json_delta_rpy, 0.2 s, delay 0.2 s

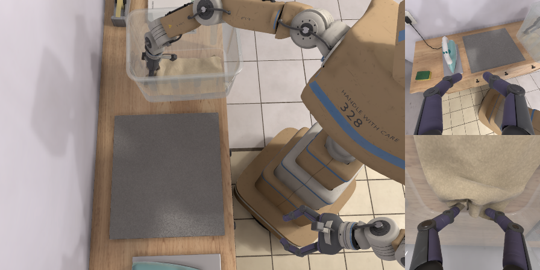R 250 -738 25, 17 -17 -97, 71 71 0, 49, tips 0 -33 146, 0 32 147. L 424 0 377, 38 -59 -71, -84 -54 0, 40, tips 0 28 146, 0 -28 147. Camera 623 -108 1328, -24 -22 -95, -68 73 0

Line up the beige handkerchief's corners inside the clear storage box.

{"right": {"position": {"x": -0.1, "y": 1.2, "z": -1.8}}}
